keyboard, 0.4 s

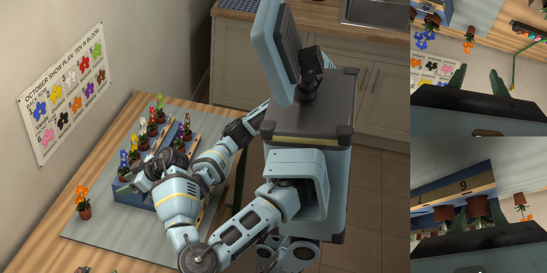R -155 1233 1064, -72 59 37, -45 1 -89, 47. L -225 992 890, -73 66 17, -23 0 -97, 53. Base. Camera 2124, 1 66 75, 100 -2 0

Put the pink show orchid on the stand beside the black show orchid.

R> f3 x2
